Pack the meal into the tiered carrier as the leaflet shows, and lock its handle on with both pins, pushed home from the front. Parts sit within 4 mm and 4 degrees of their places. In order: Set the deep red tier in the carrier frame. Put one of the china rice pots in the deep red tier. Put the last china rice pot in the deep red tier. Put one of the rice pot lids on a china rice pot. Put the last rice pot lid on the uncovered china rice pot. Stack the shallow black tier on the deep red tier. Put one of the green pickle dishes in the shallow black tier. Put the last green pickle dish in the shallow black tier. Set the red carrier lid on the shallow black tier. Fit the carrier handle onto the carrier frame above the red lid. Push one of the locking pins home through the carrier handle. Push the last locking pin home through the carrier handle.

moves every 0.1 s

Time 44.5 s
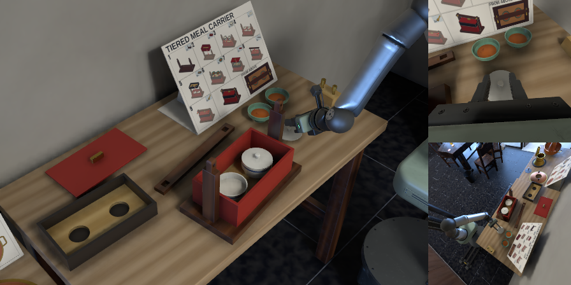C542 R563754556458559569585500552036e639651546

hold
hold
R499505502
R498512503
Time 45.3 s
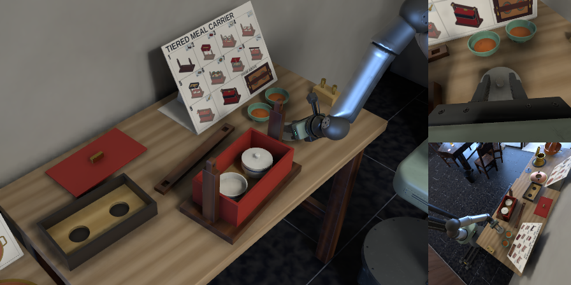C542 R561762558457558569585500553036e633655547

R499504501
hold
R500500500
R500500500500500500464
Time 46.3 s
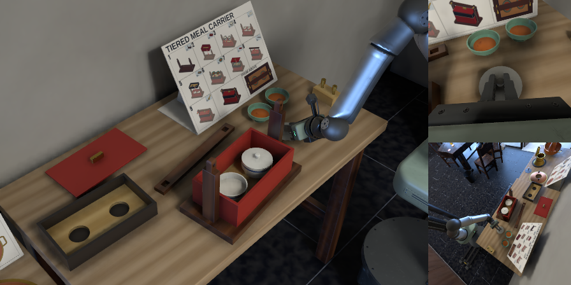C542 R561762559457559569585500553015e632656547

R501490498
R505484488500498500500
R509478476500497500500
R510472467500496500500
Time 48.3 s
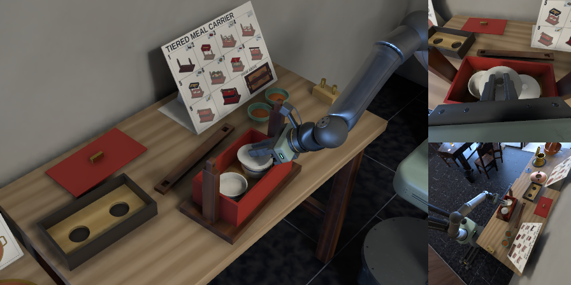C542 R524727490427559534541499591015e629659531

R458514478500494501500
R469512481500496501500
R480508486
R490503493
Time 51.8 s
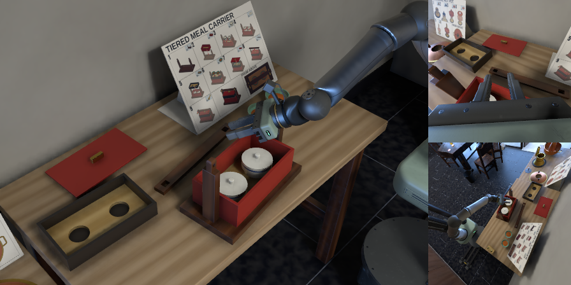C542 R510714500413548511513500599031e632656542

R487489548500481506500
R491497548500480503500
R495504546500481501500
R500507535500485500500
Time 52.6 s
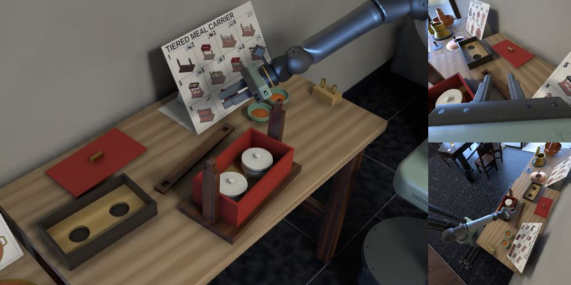C542 R507714527413544477474500597031e638655564

hold
B500501500
B500505500
B500512500
B499520500
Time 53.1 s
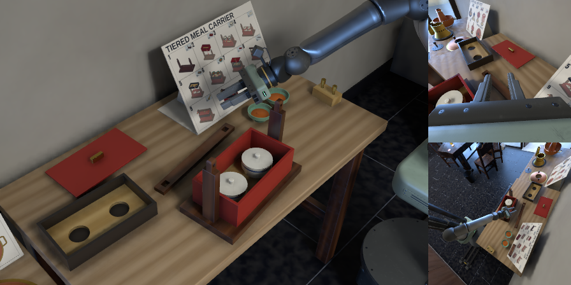C542 R505713525413544477474500597031e637655563

B499528500
B500536500
B499543500
B499549500
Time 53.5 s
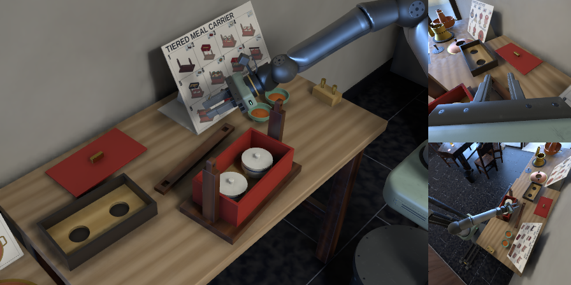C542 R494714514413544477474500597031e626655552

B499554500
B499559500
B499563500
B498566499
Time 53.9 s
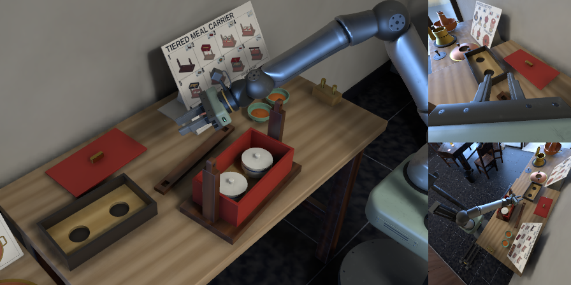C542 R476714496413544477474500597031e608655533

B499568499
B499570500
B498570500
B499568500
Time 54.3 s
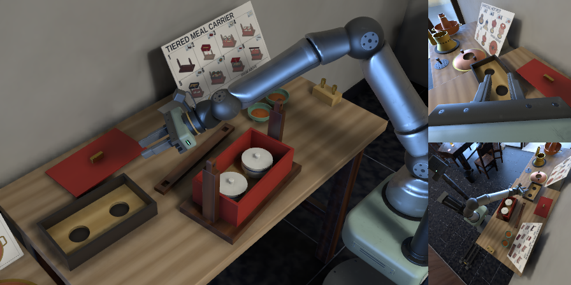C542 R457714477413544477474500597031e586655511

B499566500
B498563500
B499560500
B499555500
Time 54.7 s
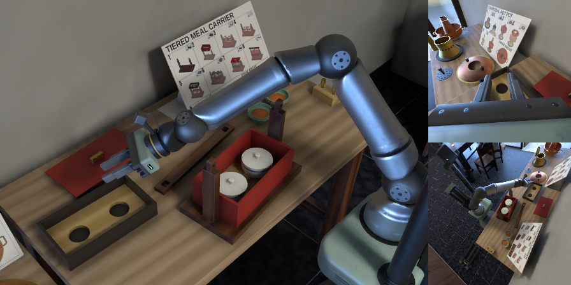C542 R435713454413544477474500597031e566655491

B499550500
B499543500
B499537500
B500529500
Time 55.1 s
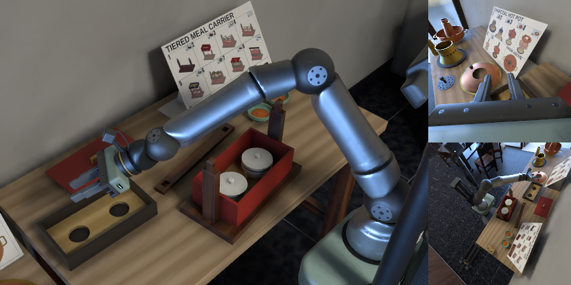C542 R421713440413544477474499597031e553655477

B500521500
B499513500
hold
hold
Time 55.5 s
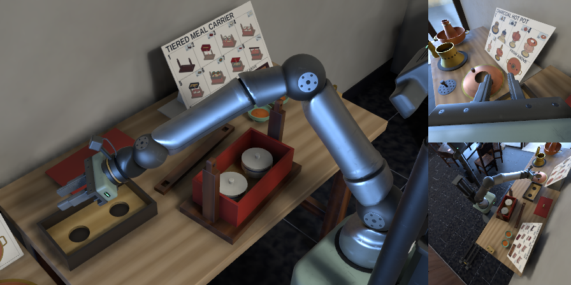C542 R416714435413544477474499597031e548655473

hold
hold
hold
hold
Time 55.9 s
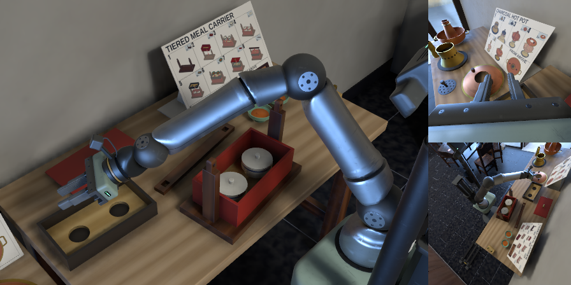C542 R416714435413544477474500597031e548655473

R502505508500496499500
R504512518501491497500
R509522527502486494500
R515532529503482492500
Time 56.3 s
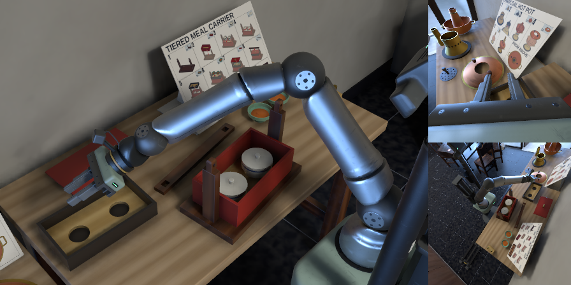C542 R419721444421550465459499591031e548656476

R523542526504481491500
R529547518505482491500
R533547506505484492500
R533545497504487493500
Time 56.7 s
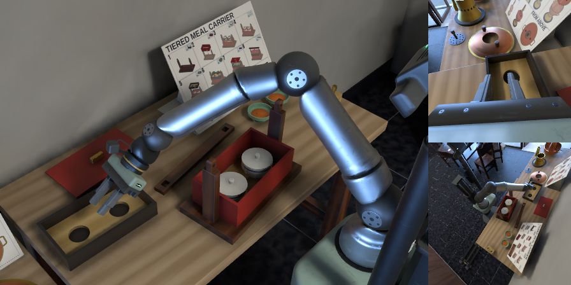C542 R430738450437561452439500579031e547660483

R526533491503491496500
R517521491501495498500
R509510495
R503503498500499500500
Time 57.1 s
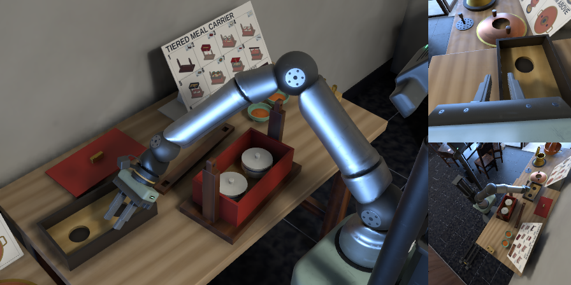C542 R439749447444564448432500573031e547662486

hold
hold
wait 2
R500500501
R501500501
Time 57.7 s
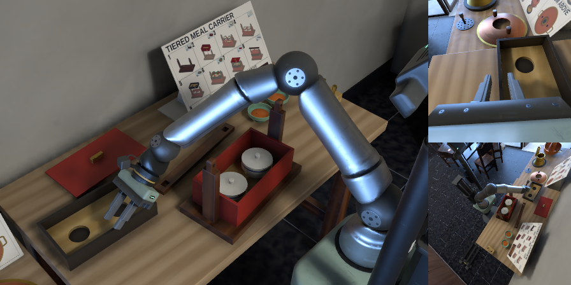C542 R439749447444564448432500573031e547662486

hold
hold
hold
R499504499
R497510498
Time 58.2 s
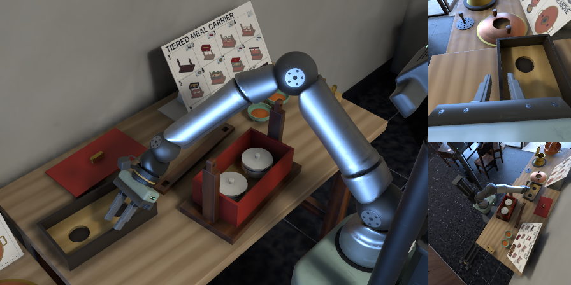C542 R439750447444564448432500573031e547662486

R496515497
R496516496
R496516497
R497515497
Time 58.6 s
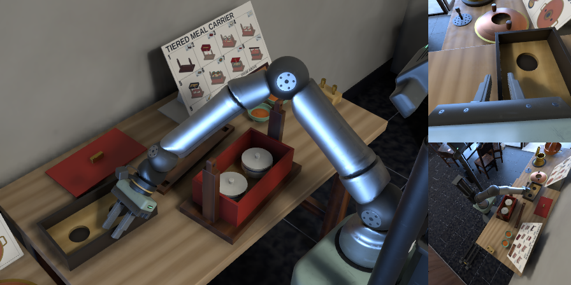C542 R437757446444564448432500573031e543666488

R498511498
R499507498
hold
R500501500
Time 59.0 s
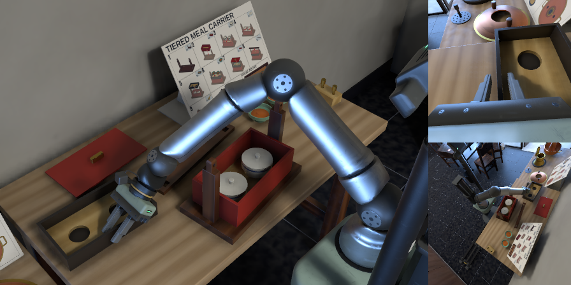C542 R436759445444564448432500573031e541669489

R500500500500500500470
hold
hold
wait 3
R500495500
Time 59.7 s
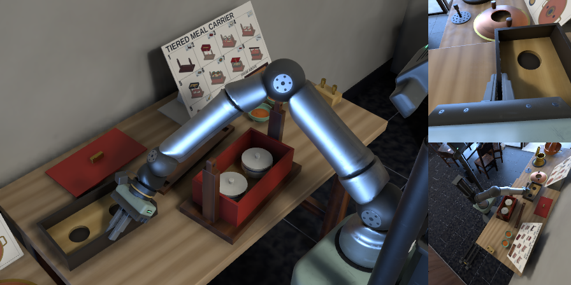C542 R436760445444564448432500573008e541669489

R501487502
R503474508501499500500
R507463514501497501500
R513457518501495501500
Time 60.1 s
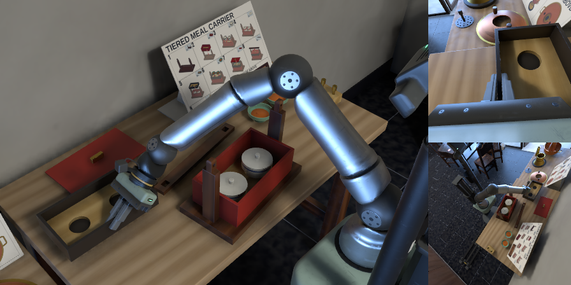C542 R438750448446564446430501571008e546663486

R516458521501493501500e523482499
R514467516501494501500
R511480511500496501500
R506490505
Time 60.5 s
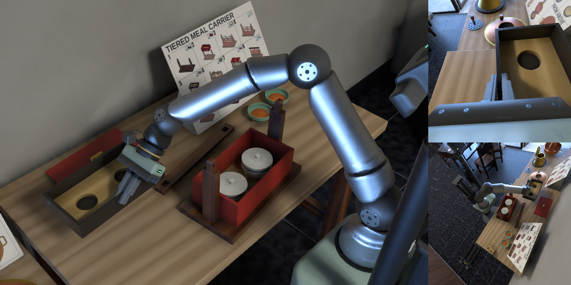C542 R444736455450564442424501565008e554656486

hold
hold
R500499500501500501500
B500499500
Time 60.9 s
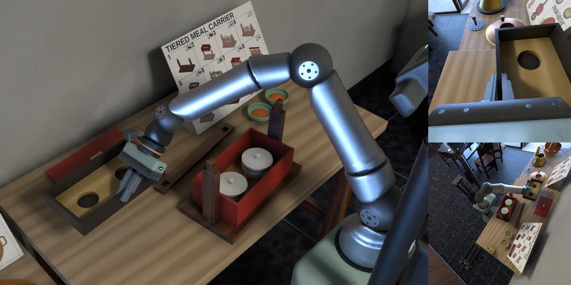C542 R445735455450564442424500565008e554656486

B500492500
B501481500
B501468500
B501456500
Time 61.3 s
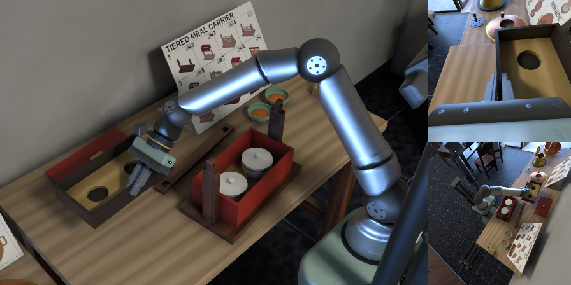C542 R452735462451565442424500565008e560656491

B501447500
B501441500
B501439500
B501440500
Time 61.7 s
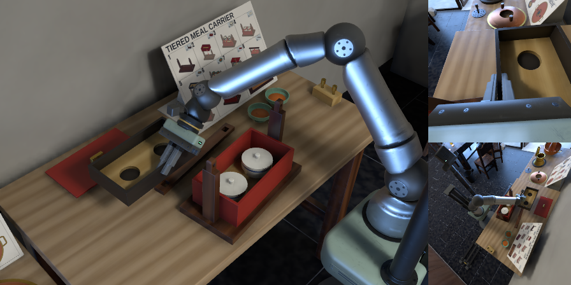C542 R470735481450564442424500565008e577656509

B502444500
B501451500
B500461500
B501472500
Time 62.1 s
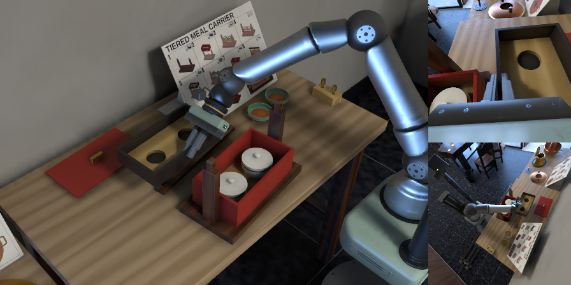C542 R485735496450564442424500565008e593656525

B501485500
hold
hold
hold
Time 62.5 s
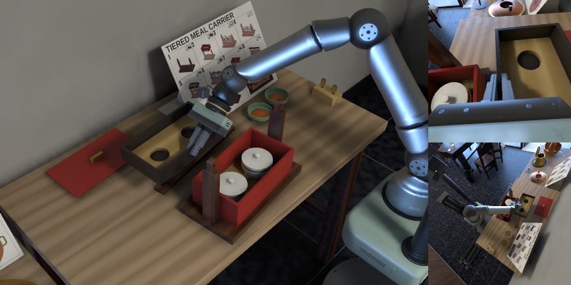C542 R486735497450564442424500565008e595656527

hold
hold
R508492503501499501500
R517486507501497501500
R530482508500496501500
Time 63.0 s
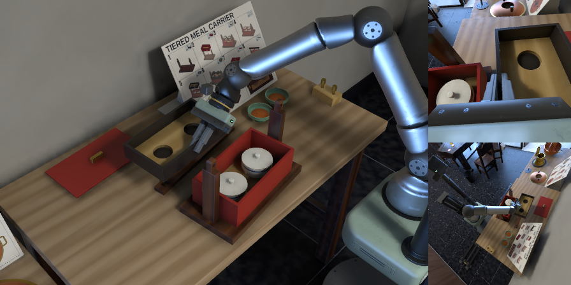C542 R489732499451564441423500564008e599654527

R539483505500497501500
R545487498
R544494492
R534498491500499500500
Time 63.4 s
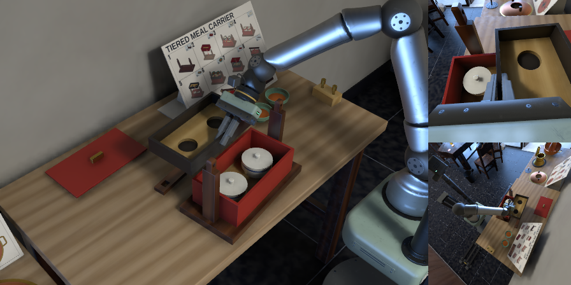C542 R508727499452564440421499562008e613645522

R522500493
R511501496
hold
hold
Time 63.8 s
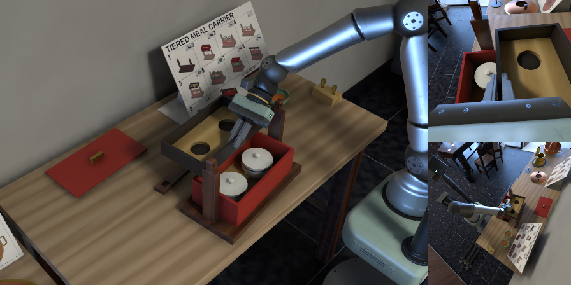C542 R514728497453564439421500561008e617643519

R500499500
hold
hold
R500499500
R500499499
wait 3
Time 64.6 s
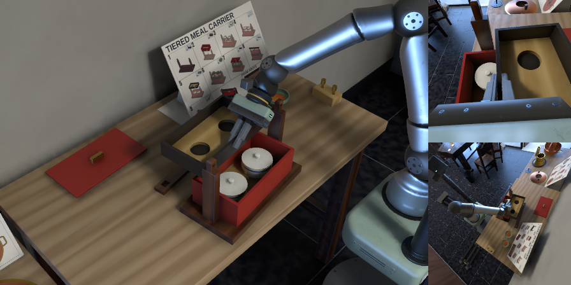C542 R514728496453564439421500561008e617643519

R503499498
R507499495501500501500
R516500488
R524501481
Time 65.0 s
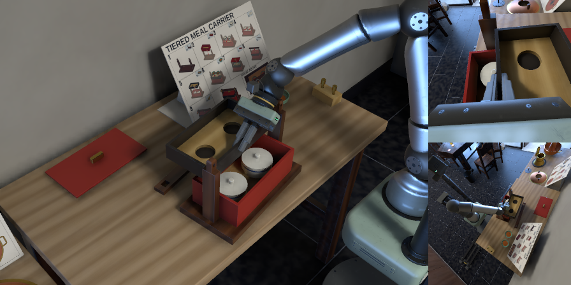C542 R519728492453564439421500561008e620641516

R529501477
R530502477
R529503477
R526504480
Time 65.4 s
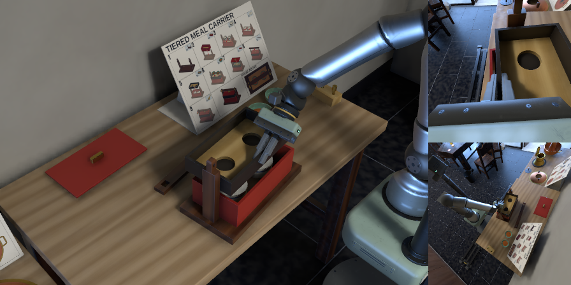C542 R532729482453564440421499561008e628636503

R517507487
R507510494
R501509499
R500505500
